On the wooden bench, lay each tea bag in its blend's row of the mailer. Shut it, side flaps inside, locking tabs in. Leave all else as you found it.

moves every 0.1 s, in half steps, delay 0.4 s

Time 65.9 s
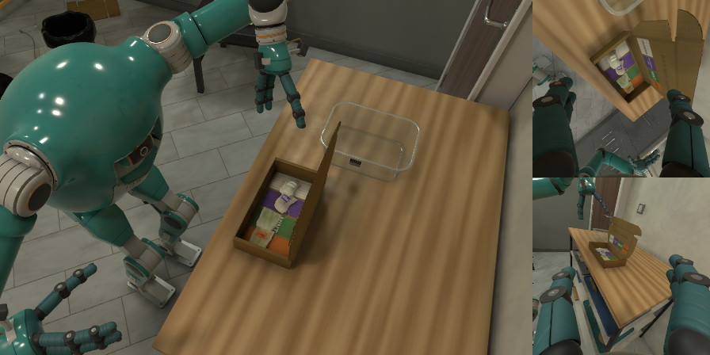C555 R432663298585507552551467421126t500425646i512574647m488574647e344716300 L507658398514589456549455425126t500575645i512426647m488426647e507639490

R577470457478532483500
R576462460473532479500
R575452466468532475500e532476476
R569442472464532473500e529470475
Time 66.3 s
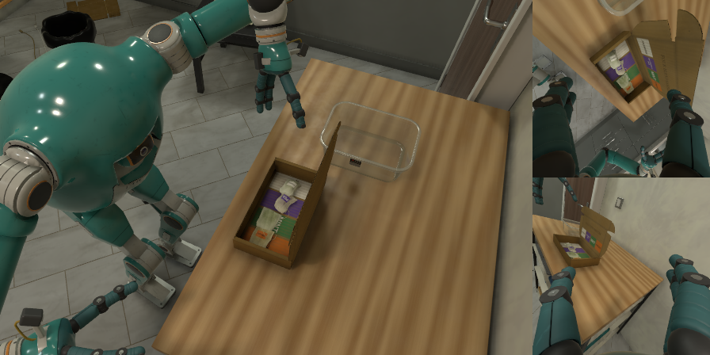C555 R449659289594505534532455417126t500425646i512574647m488574647e350713295 L507658398514589456549455425126t500575645i512426647m488426647e507639490

R561432484458530470500e532468476
R555422497453526465500e533468477
R545418512448522461500e531466478
R536414532444518459500e532466480
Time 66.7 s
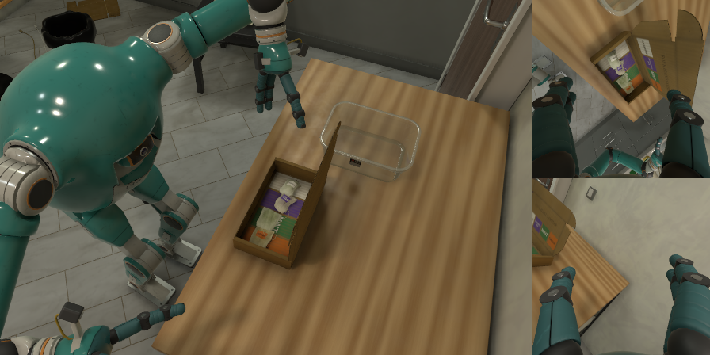C555 R465650280599494511505435424126t500425646i512574647m488574647e357708289 L507658398514589456549455425126t500575645i512426647m488426647e507639490

R526416554439514458500e532464480
R516420577433508456500e529460482
R506432595431502456500e526462484
R498448611429496457500e524456485
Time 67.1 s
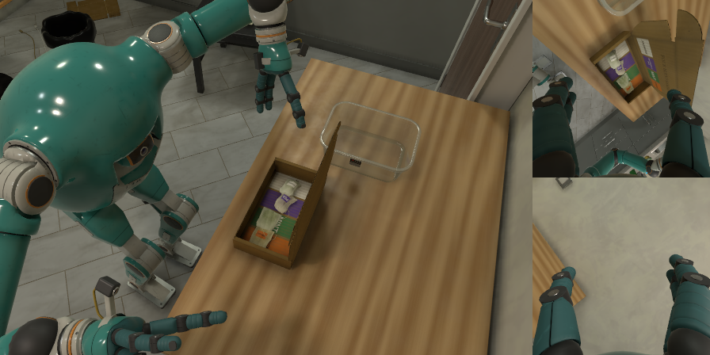C555 R477632279595470499473416454126t500425646i512574647m488574647e364701284 L507658398514589456549455425126t500575645i512426647m488426647e507639490

R492470625426492459500e519454486
R483488630421488459500e520454487
R475510628417486460500e520456490
R470530619416486458500e518456491
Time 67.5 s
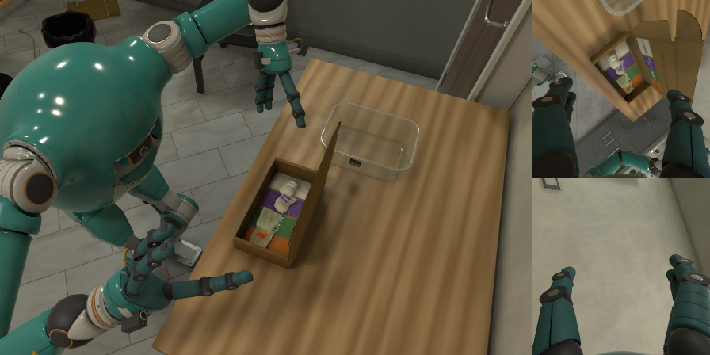C555 R480615297581444517443418499126t500425646i512574647m488574647e371692280 L507658398514589456549455425126t500575645i512426647m488426647e507639490

R464544606413484457500e519456493 Le497494502
R461554590413484457500e516458495
R458560573411482458500e516458495
R458568554412482463500e514456496
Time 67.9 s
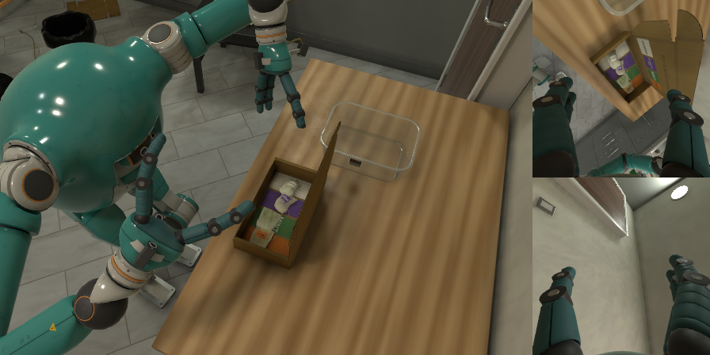C555 R476613327561445557421451536126t500425646i512574647m488574647e376683278 L507658398514589456549455425126t500575645i512426647m488426647e507639490

R463572532414484466500e508454498
R466572509415486472500e502454499
R473570486418490477500e500458500
R482566467421494483500e498458501
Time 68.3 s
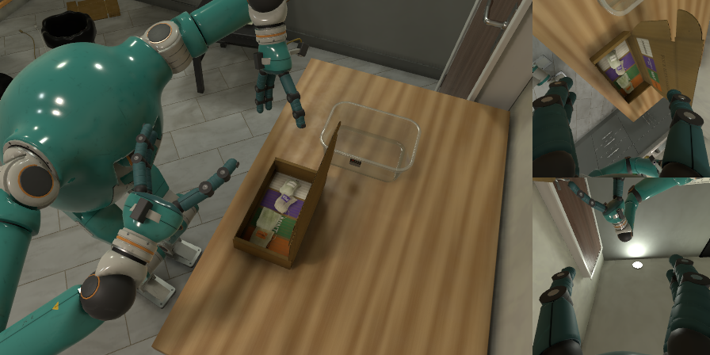C555 R467626347539479590409506541126t500425646i512574647m488574647e380675276 L507658398514589456549455425126t500575645i512426647m488426647e507638491

R487556452426496487500e501464502
R488546439431500491500e499466503
R490536431436504495500e498466504
R491524428442506498500e492470502
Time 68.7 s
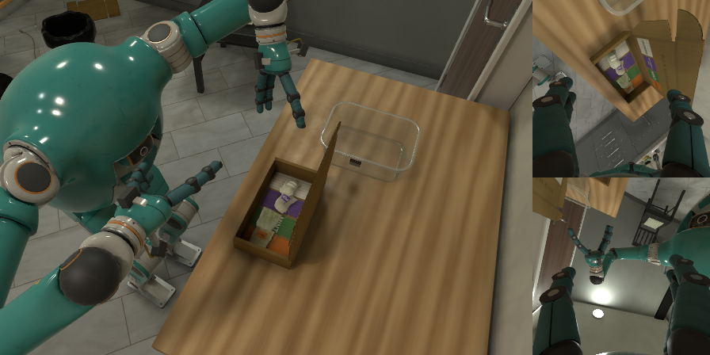C555 R460642348533530590412543518126t500425646i512574647m488574647e380666276 L507658398514589456549455425126t500575645i512426647m488426647e507638491

R492516430448508499500e497478502
R492508433453510500500e495476503
R490502438461510501500e495480503
R488498446468510501500e495484503
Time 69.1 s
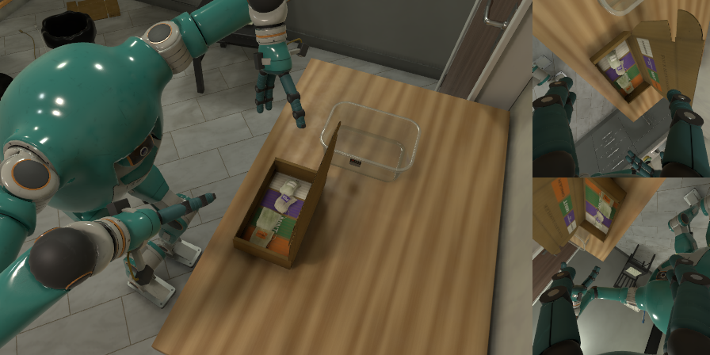C555 R458653334537568564415552495126t500425646i512574647m488574647e379658277 L507658398514589456549455425126t500575645i512426647m488426647e507638491

R488496453473508502500e497488502
R491496463480508503500e498492501
R493496474485506502500e496494500
R495498484491504501500e498496501
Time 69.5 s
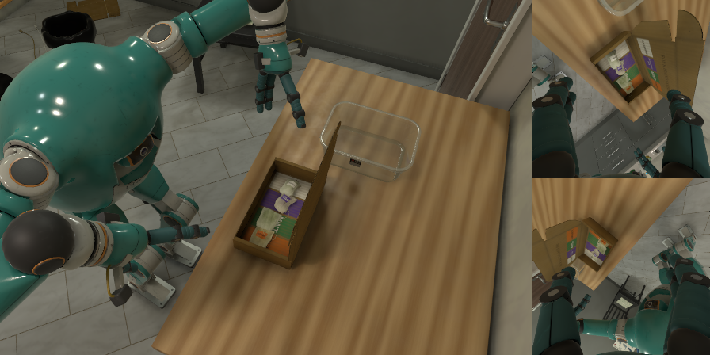C555 R456655319541584536414548485126t500425646i512574647m488574647e378653277 L507658398514589456549455425126t500575645i512426647m488426647e507638491

R499500494496502500500
R501500497
hold
hold
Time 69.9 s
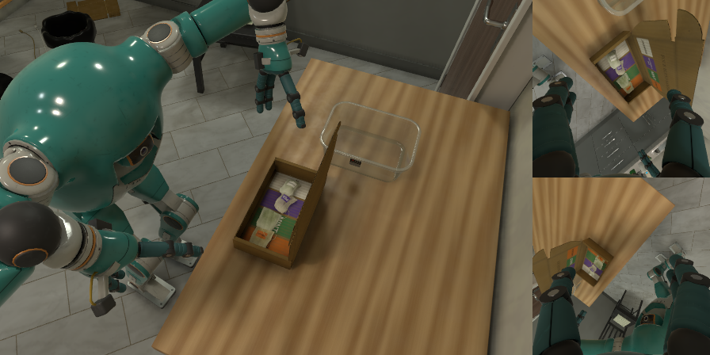C555 R454654311541589522412545483126t500425646i512574647m488574647e377651278 L507658398514589456549455425126t500575645i512426647m488426647e507638491

R506500501t500505500i500495500m500495500 L509496511t500495500i500505500m500505500
R512498500504502502500t500512500i500488500m500488500 L519492523t500488500i500512500m500512500
R522496501508506505500t500511500i500489500m500489500 L525492529t500488500
R532496502510510508500t500510499i500490499m500490499e540498501 L526492527t500490500i500510499m500510499
R540496501512510509500t500507500i500489500m500489500e542494503 L526492527t500493499i500510499m500510499
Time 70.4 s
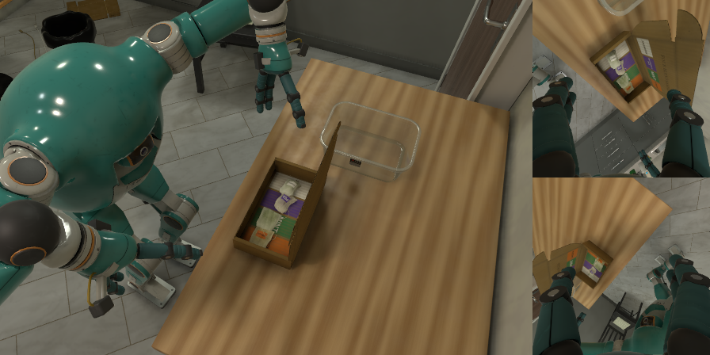C555 R454654311541589521412545483126t500425646i512574647m488574647e377651278 L507658398514589456549455425126t500575645i512426647m488426647e507638491

R546496498515512509500t500506500i500489500m500489500e545492505 L524490528501500502500t500495500i500511500m500510500
R546496498516514511500t500506500i500488500m500488500e546490507 L525492525502498503500t500495500i500512500m500511500
R547496500516512511500t500506500i500489500m500489500e545490508 L528492523500496504500t500493500i500512500m500512500
R547496500515512509500t500507500i500489500m500489500e543492509 L530492519498496508500t500492500i500512500m500511500
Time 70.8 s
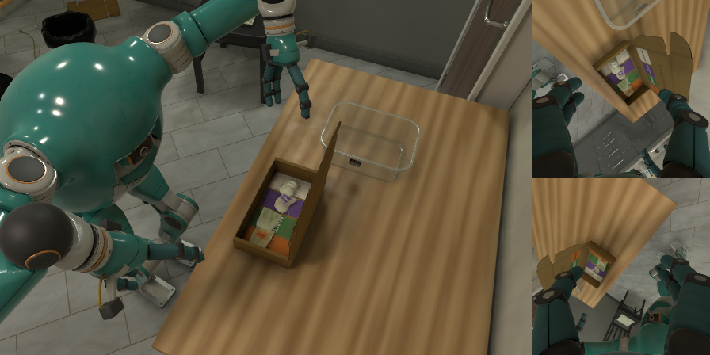C555 R459654311539589524410542489106t500438646i512561647m488561647e384651278 L512656404514589456549455426106t500562646i512439647m488439647e505639495

R547496500513514511500t500508500i500488500m500488500 L530492514497494511500t500492500i500512500m500512500
R546494498513514511500t500509500i500488500m500488500e545494512 L532492511498490515500t500492500i500512500m500512500
R546494498515512509500t500509500i500488500m500488500e536486513 L535492507497488518500t500491500i500512500m500512500
R547496500515512509500t500509500i500488500m500488500e534488514 L536494501496486521500t500491500i500512500m500512500
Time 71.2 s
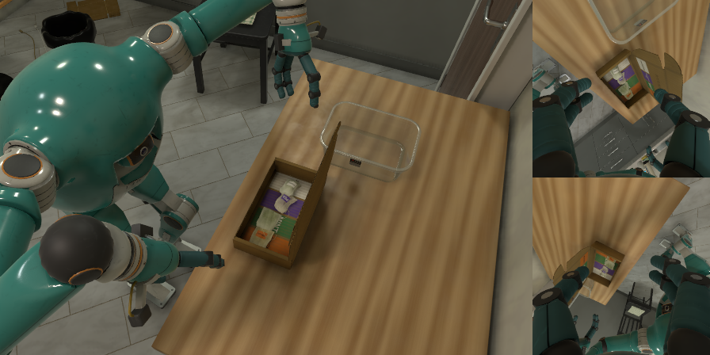C555 R469652311533589532406535501084t500446646i512547647m488547647e394649279 L517654409513589456551457426085t500555646i512453647m488453647e503639499

R547496500515514509500t500510500i500488500m500488500 L538494500496484524500t500490500i500512500m500512500
R547496500515514509500t500512500i500494500m500494500 L539494495496482528500t500488500i500505500m500506500
R548494499515512509500t500512500i500494500m500494500 L543494490495478531500t500488500i500505500m500506500
R548494499515512509500t500513500i500497500m500497500 L544494487493476535500t500488500i500503500
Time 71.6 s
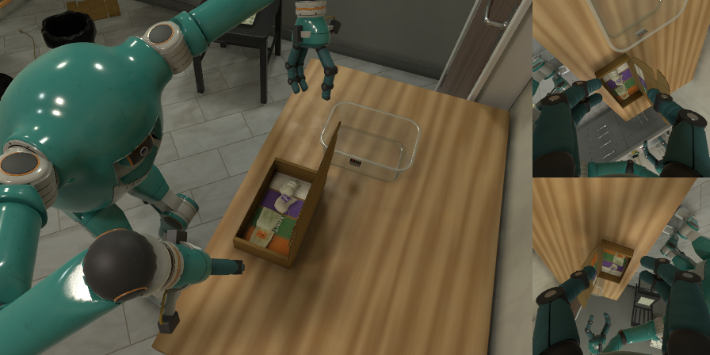C555 R479651311529587539404526514060t500456646i512533647m488533647e403648281 L524652412505589455561461430060t500545646i512467647m488467647e504640499

R549496500515514509500t500504499i500496499m500496499 L545496486492476537500t500498499m500503499
R546498502513514511500t500512496i500490497m500490497 L540500485495478534500t500496499i500506499m500505499
R542504503512512509500t500504499i500498499m500498499 L533504485496480528500t500499500i500501500m500501500
R535508507511508507500t500510498i500495499m500495499 L523508484496486521500t500494499i500502499m500502499
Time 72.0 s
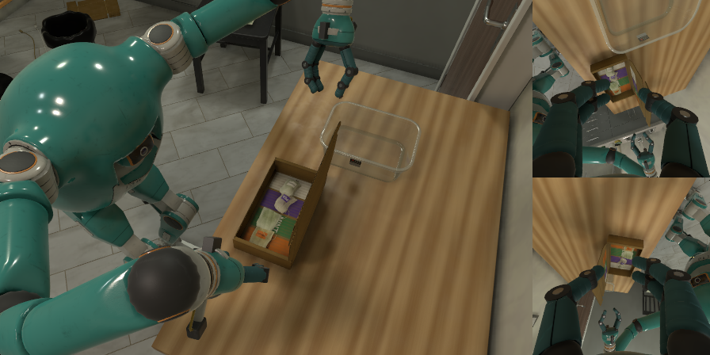C555 R489650311526584547405516525036t500469646i512522647m488522647e413646286 L532651410493588452576474441037t500531646i512477647m488477647e507641493

R528512511508506505500t500498502i500505502m500505502 L516512483496490517500t500498500i500498500m500498500
R520516514504504502500 L506518482496492509500i500501500m500501500
R515522517 L498524482t500497499i500503499m500503499
R510528520i500502500m500502500 L493526481t500499500i500500501m500499500
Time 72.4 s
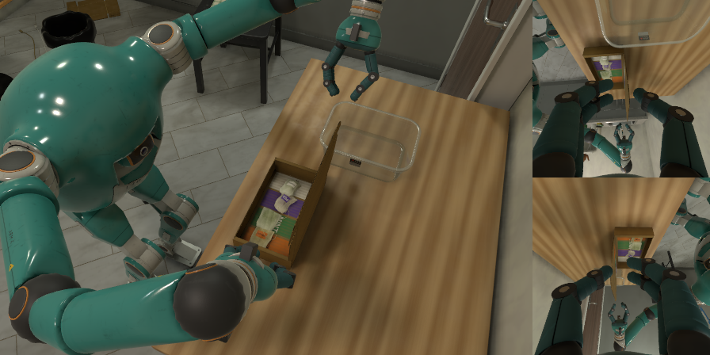C555 R499650311524581554407505535018t500480644i512515645m488515645e423645291 L541651407480582447589493456026t500525645i512481646m488482646e510642486

R508530521 L493526481501500502500t500496500i500502500m500502500
R506520513 L494518487t500500501i500497501m500497501
Li500498500
hold
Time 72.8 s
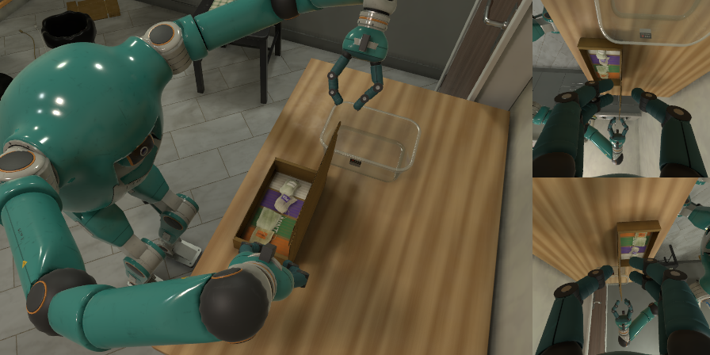C555 R504653314524579557408501538023t500479645i512519647m488519647e427646293 L542655403476579444592500461023t500522645i512482646m488482646e511645484

hold
R511506510504500500500 L500510496494500501500
R521512520511500498500 L496522490489498502500
R522520524512500497500 L494528487490498504500
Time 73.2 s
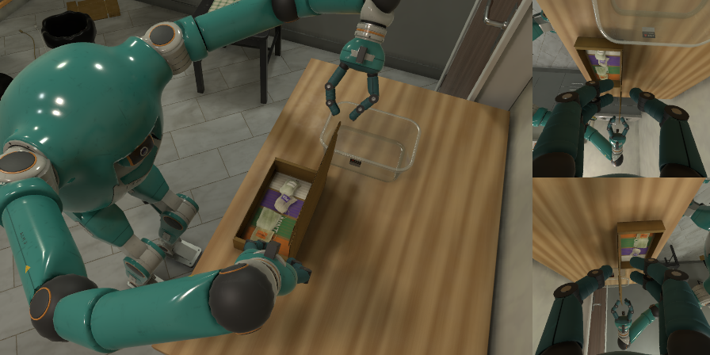C555 R505658317524579556408501538024t500479646i512520647m488520647e427649292 L541659400475579444592501461022t500521645i512481647m488481646e512646483

R513526520511500495500 L494528483489500505500
R507528519510500494500 L493528481489500505500
R506530517510502496500 L491528482489500505500
R507528519510500496500 L491528482490500504500
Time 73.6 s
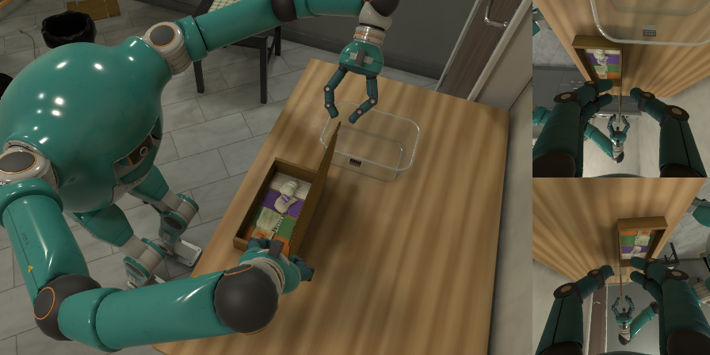C555 R507659319524577559408500538024t500479646i512520647m488520647e428651293 L541661399475577441592500461024t500521645i512480646m488480646e512648485

R507528519511500495500 L493528481490500504500
R507528519511500495500 L493528481489500505500
R507528515510500496500t500504500i500496500m500496500 L494526483489500505500t500496500i500504500m500504500
R505518511t500505500i500495500m500495500 L496516490t500495500i500505500
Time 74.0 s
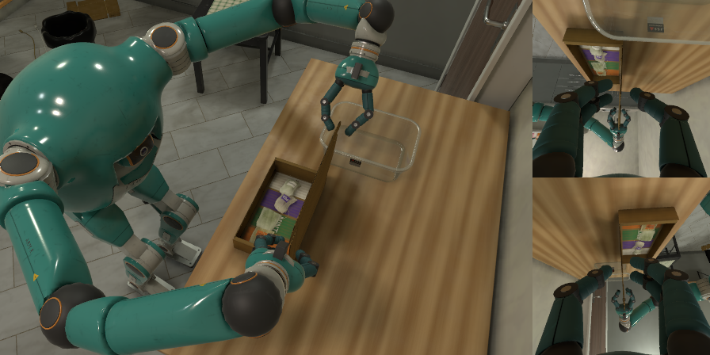C555 R510665323527571565408500538024t500479646i512520647m488520647e427657291 L539667395473571435592500462024t500521645i512480646m488480646e512652488

Rt500505500i500495500m500495500 Lt500495500m500505500
Rt500505500i500495500m500495500 Lt500495500i500505500m500505500
Rt500505500i500495500m500495500 Lt500495500i500505500m500505500
Rt500505500i500495500m500495500 Lt500495500i500505500m500505500
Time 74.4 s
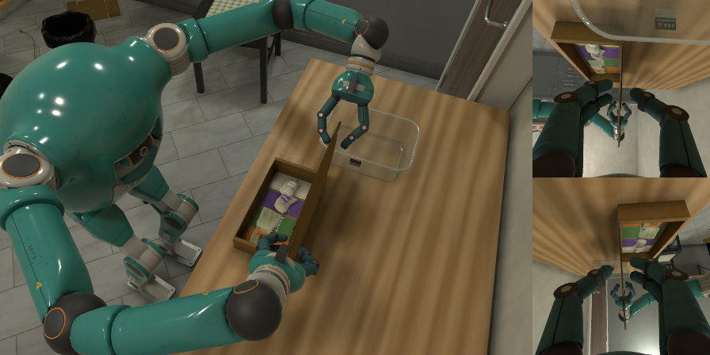C555 R511670327529565570408500538023t500479646i512519647m488519647e426663290 L538673391471565430592500462022t500520645i512481646m488481646e512657489

Rt500505500i500495500m500495500 Lt500495500i500505500m500505500
Rt500505500i500495500m500495500 Lt500495500i500505500m500505500
Rt500505500i500495500m500495500 Lt500495500i500505500m500505500
Rt500501499i500499499m500499499 Lt500496500i500505500m500505500
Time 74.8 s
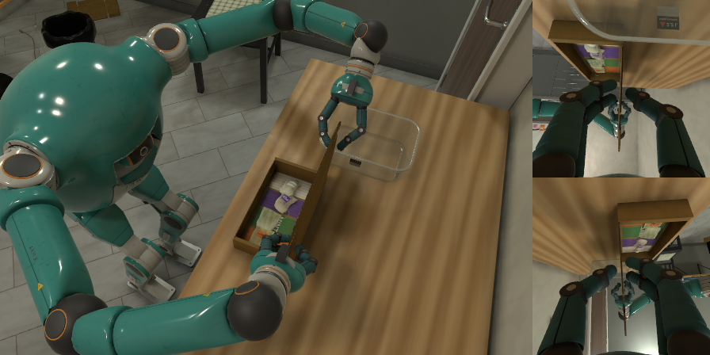C555 R512671328529565571408500538010t500486646i512513647m488513647e426664290 L537673391471564429592500462010t500514645i512487647m488487647e512657490

Rt500505497i500496498m500496498 Lt500496498i500503498m500503498
Rt500510494i500493496m500493496 Lt500491495i500506496m500506496
R500500500502502499500t500512494i500491496m500491496 Lt500487493i500509495m500509495
R497500502500512500500 Lt500488494
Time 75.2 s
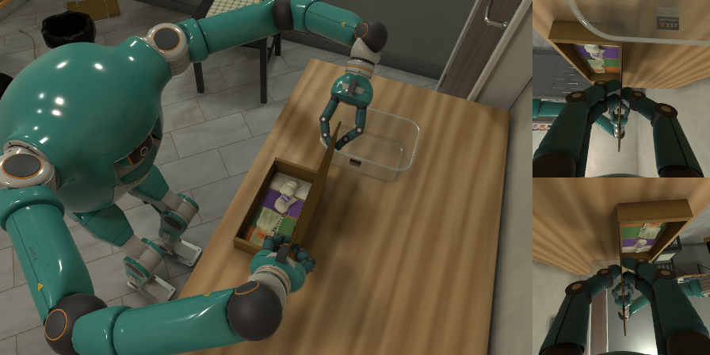C555 R512671328529565571408500538000t500491646i512508647m488508647e426664290 L537673391471564429592500462000t500508646i512492647m488492647e512657490

R494500501500524500500 Li500510496
R489502505497540499500
R488504507497552499500
R486502511497562499500
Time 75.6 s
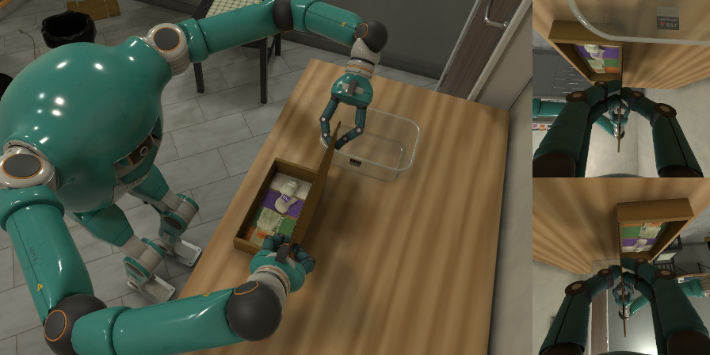C555 R512671328530564571408500540000t500493644i512507646m488507646e426664290 L538673391471564429592500462000t500507645i512493646m488493646e512657490

R485502514500568500500 L500500500
R488504515500568500500
R491502515499568498500
R494502518497570499500
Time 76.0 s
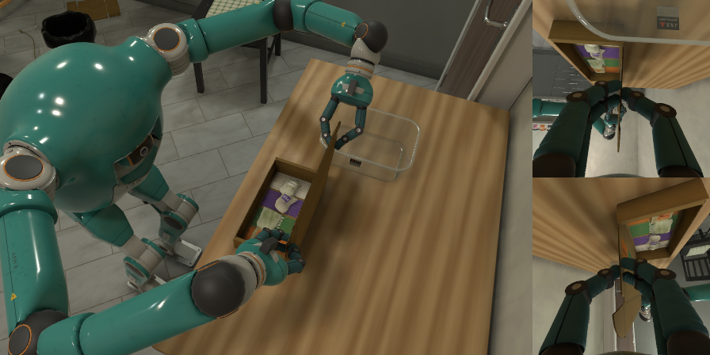C555 R510671329551565557426500567000t500493645i512506646m488508646e415664284 L537673391471564429592500462000t500507645i512493646m488493646e512657490

R495500519500570500500
R499498517499566498500
R503498517499560498500t500509496i500495498m500492497
R505496516499546498500t500503499i500498499m500497499
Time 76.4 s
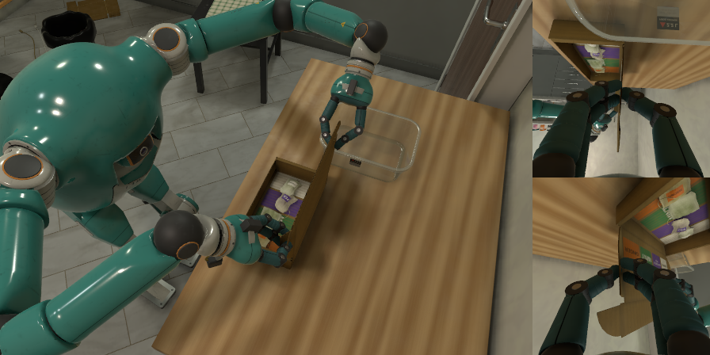C555 R508671332572564525467501594000t500493645i512506646m488508646e404658280 L537673391471564429592500462000t500507645i512493646m488493646e512657490

R507496515499532498500t500499500i500501500m500501500
R509498518500518500500t500498500i500502500m500502500
R508500521t500498499i500504500m500504500e528492516
R509500523t500498499i500505500m500505500e522492512
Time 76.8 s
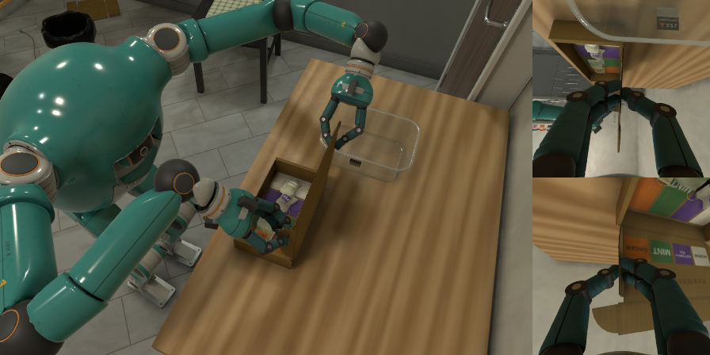C555 R507671335576564491511500599000t500492645i512506646m488507646e414654284 L538673391471565429592500462000t500507645i512493646m488493646e512657490

R508500521t500493499i500510500m500509500e522496512
R508500521t500493499e521500511
R506498517t500494499i500507501m500506501e515498512
hold
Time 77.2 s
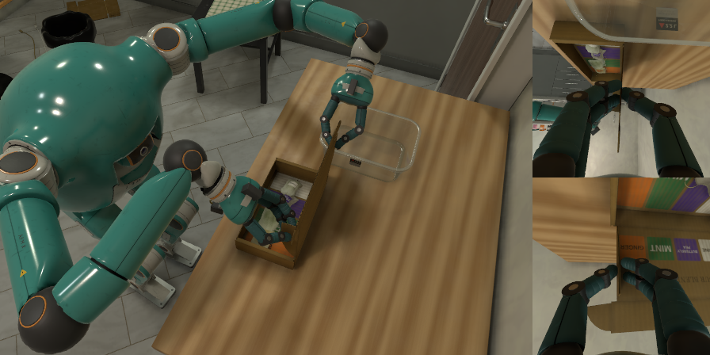C555 R509671339575564483522500598006t500487646i512509646m488510646e422652289 L538673391471564429592500462000t500507645i512493646m488493646e512657490

R500500500
R494500487500494500500t500503499
R487502475500488500500t500504500
R485502467501478502500t500504500
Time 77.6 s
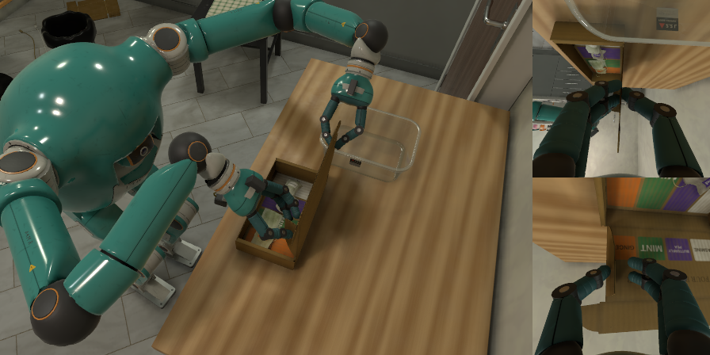C555 R510671343575564483522500598025t500476646i512518646m488518646e426651291 L538673391471564429592500462000t500507645i512493646m488493646e512657490

R483502464503470501500t500504500
R478498464503464493500t500502500
R473496467502462487500
R473494467502464485500
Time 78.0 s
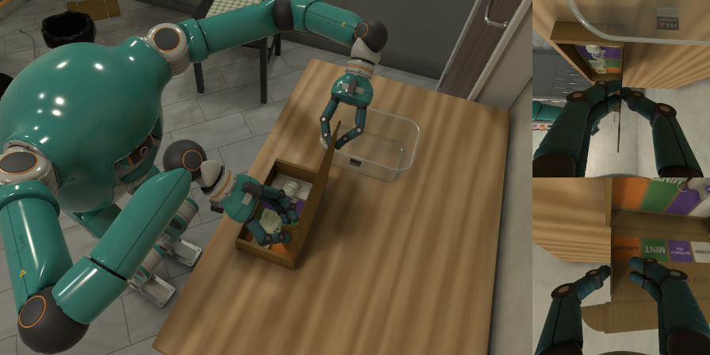C555 R508671339576564488516500599024t500477645i512519647m488519647e422652289 L537673391471564429592500462000t500507645i512493646m488493646e512657490

R476494465503470486500
R488494461503480489500e433492490
R502494461501490494500e462492495
R516496469
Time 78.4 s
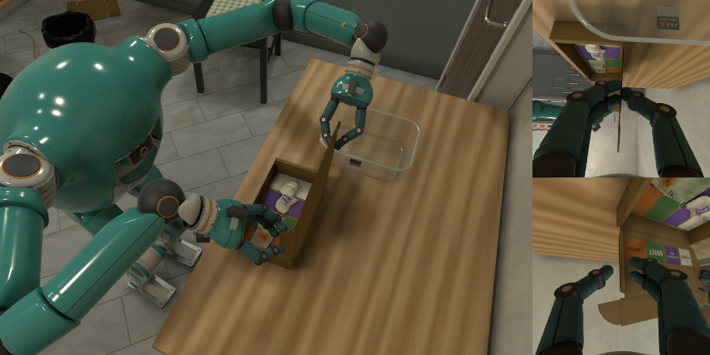C555 R503670332580559509489500599022t500480645i512519647m488519647e404655280 L537673391471564429592500462000t500507645i512493646m488493646e512657490

R527500479500498500500
R526500496
R516502511
R510502520
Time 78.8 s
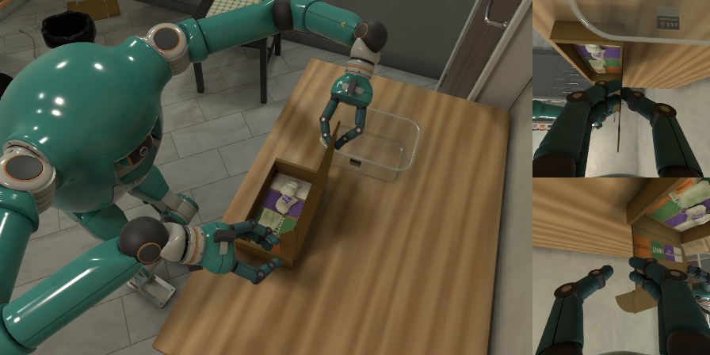C555 R502668324583553519477500597022t500480645i512519647m488519647e390655277 L537673391471564429592500462000t500507645i512493646m488493646e512657490

R508502521
R507502519
R507504519500494500500
R506506517502480499500m500501500
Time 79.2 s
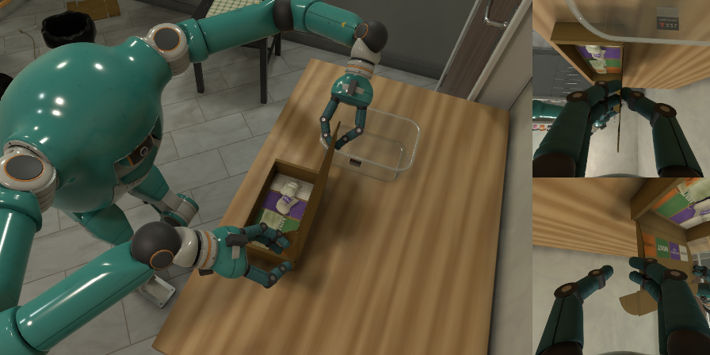C555 R506668324582553520476500597022t500480645i512519647m488519647e394656278 L538673391471564429592500462000t500507645i512493646m488493646e512657490

R508506516503466498500
R511506514504452495500
R513504513506442491500m500503500e525558503
R516504514510436489500e551586514 Le498494501
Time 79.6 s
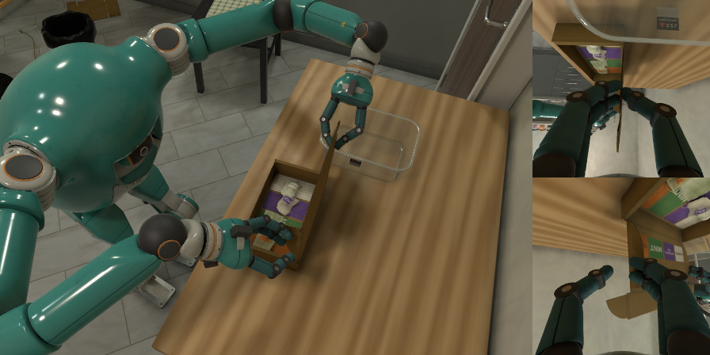C555 R508669328582553523473500596021t500480645i512519647m488518647e397657278 L538673391471564429592500462000t500507645i512493646m488493646e512657490

R517506516513428487500m500506501e576586528
R517504516515428486500m500505502e591564541
R519502516519432489500t500501500i500498500m500502501
R513500525514450492500t500500501i500495500m500496500
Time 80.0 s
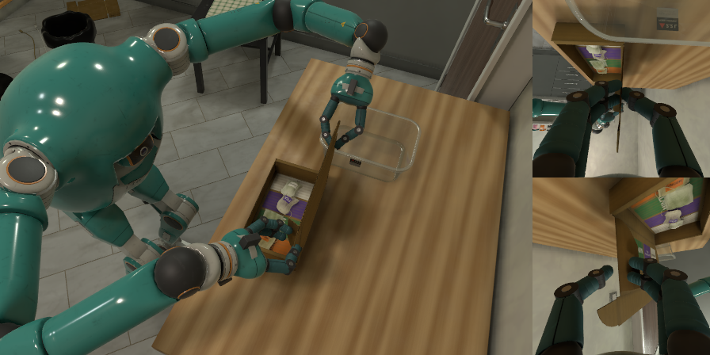C555 R510670331570548552441499581020t500480645i512519647m488516645e400664278 L538673391471565429592500462000t500507645i512493646m488493646e512657490

R508502528t500499500m500495500
R504502521500494500500i500495500m500495500
R504502514i500495500m500495500
R506502510i500498500m500495500
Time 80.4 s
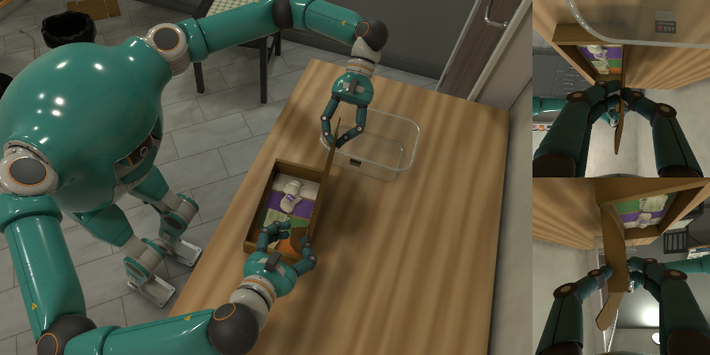C555 R513670333540535585410499543023t500480645i512518647m488521647e418678286 L538673392471565429592500462000t500507645i512493646m488493646e511656490

R507500507t500499501i500500499m500495500
R506500506i500501500m500495500
R505500504i500501500m500495500
Rm500494500
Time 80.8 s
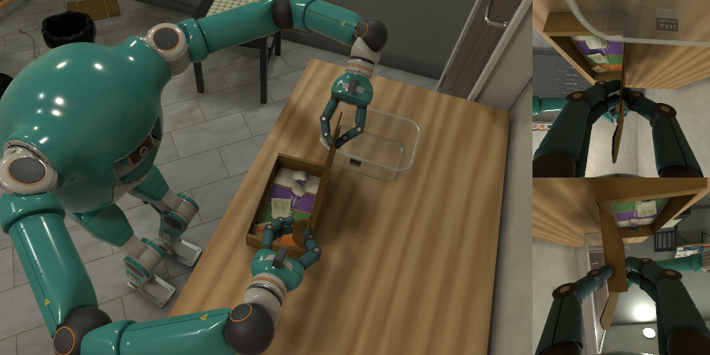C555 R514671336537534587408500539019t500478645i512513647m488515647e423679289 L538673391471565429592500462000t500506644i512493646m488493646e511656490

Rt500499500m500494500
Rt500504499i500497499m500498499
Rt500506498i500495498m500498498
Li500510496m500506498
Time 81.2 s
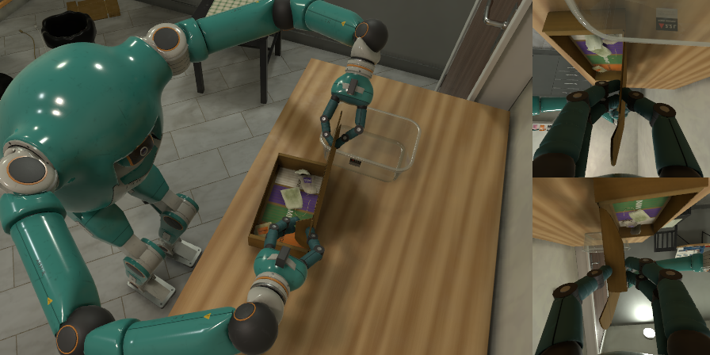C555 R515671337536533587408500539016t500478645i512514647m488509647e424679290 L538673391471565429592500462000t500505644i512493646m488494645e511656490

Ri500496499m500499499
hold
Rt500500501
Ri500497499
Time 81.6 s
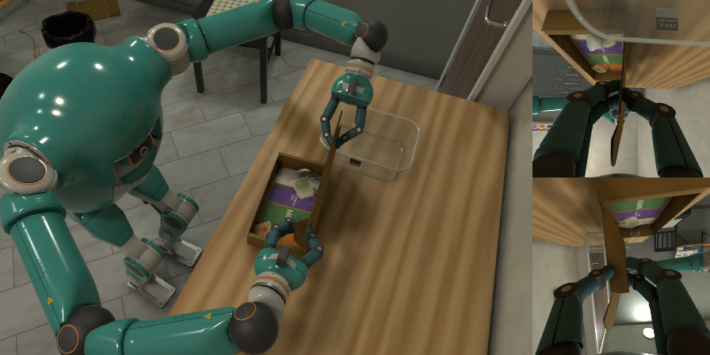C555 R515671337536533587408500539009t500482644i512511646m488505646e424679290 L538673391471564429592500462000t500505644i512494646m488494645e511656490

Rt500500501m500499500
hold
hold
hold
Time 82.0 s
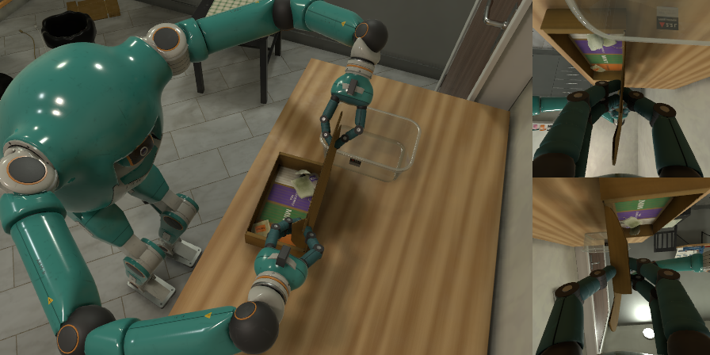C555 R515671337536534587408500539006t500484644i512510646m488504645e424679290 L538673391471564429592500462000t500506645i512493646m488493646e511656490

R496502498 L497502495
R494502494 L496502490500502500500
R491500489500502500500t500502500i500497500m500499500 L496502486
R486500485500504500500t500503499i500497499m500498499 L494502483500504500500
R482500483498504501500t500504499i500496499m500497499 L492502479500504500500
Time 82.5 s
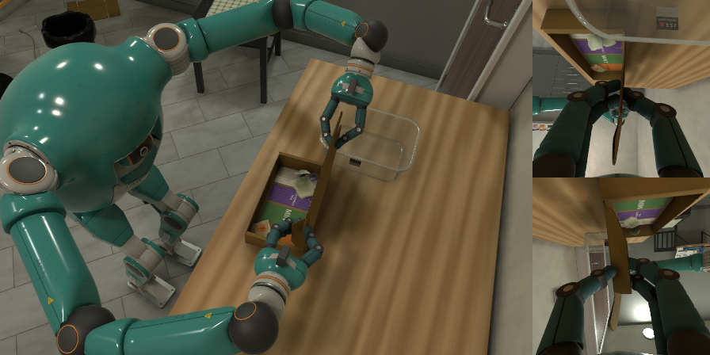C555 R515671337536534587408500539006t500484644i512510646m488504645e424679290 L538673391471564429592500462000t500506645i512493647m488493646e511656490

R482500483498504501500t500504499i500495499m500496499 L491502477500504500500
R485500483500504500500t500505499i500495499 L491500477500504500500i500510495m500509496
R486500485i500495498m500495498 L493500481500504500500
R489500490500502500500t500505499m500495498 L493502485
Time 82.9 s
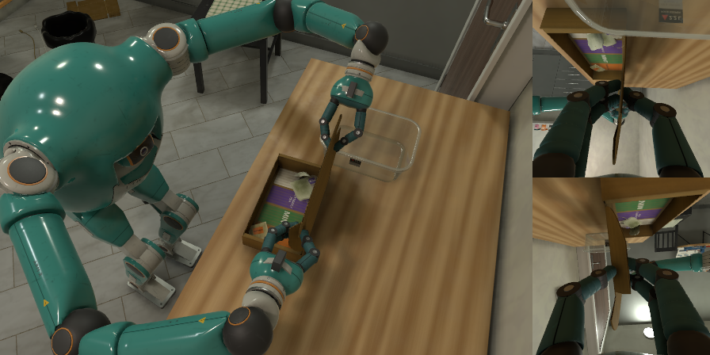C555 R513671334538534586408500540004t500485644i512508646m488503645e421679288 L537673389470564430592500460000t500507645i512493647m488493646e512657488

R493500493t500504499i500497499 L496502490
R497500495t500501500i500499500m500499500
R497500495t500499500i500501500m500501500
Rt500498500i500503500m500503500
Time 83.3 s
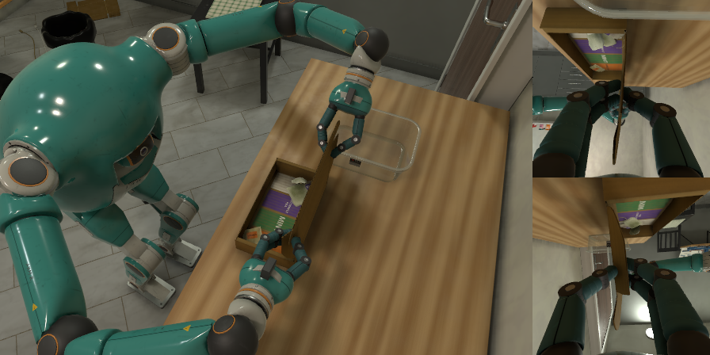C555 R510671331540534585410500543001t500486644i512506646m488502645e417679286 L535673384467564431590500457000t500507645i512493646m488493646e514657484

Rt500496500i500504500m500504500 L500500500t500492496i500508496m500507497
Rt500495500i500505500m500505500 Lt500497499i500503499m500502499
Rt500487501i500515501m500519501 Lt500501500i500499500m500499500
Rt500484501i500519501m500523501 L501500502t500502500i500498500m500498500
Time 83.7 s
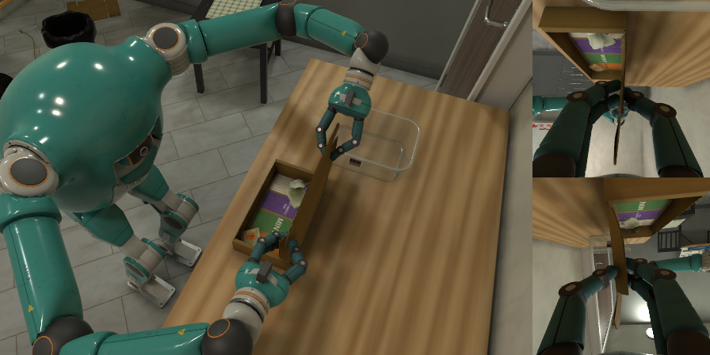C555 R509671329540534585410500543002t500486644i512507646m488503646e415679285 L534673383467564431590500457000t500507645i512493646m488493646e514657483

Rt500489501 Lt500503500i500497500m500497500
Rt500496500i500509500m500511500 L500500500t500504500i500496500m500496500
Ri500504500 Lt500512500i500488500m500488500
Lt500520500i500481500m500481500
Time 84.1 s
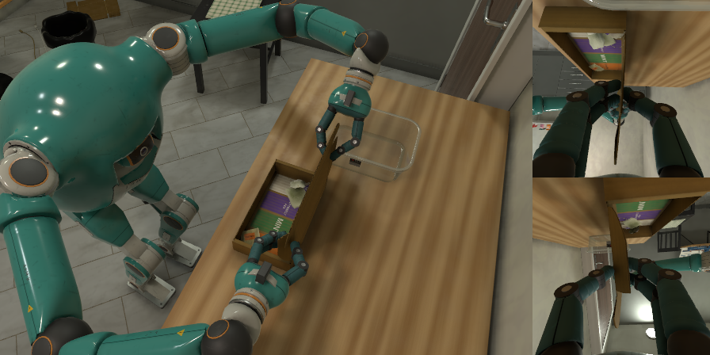C555 R508671329540534585410500543016t500479645i512514646m488510646e415679285 L534673383467564431590500457000t500508645i512492647m488492647e514657483

Lt500525500i500475500m500475500
Lt500527500i500473500m500473500
Lt500527500i500472500m500472500
Lt500525500i500472500m500472500
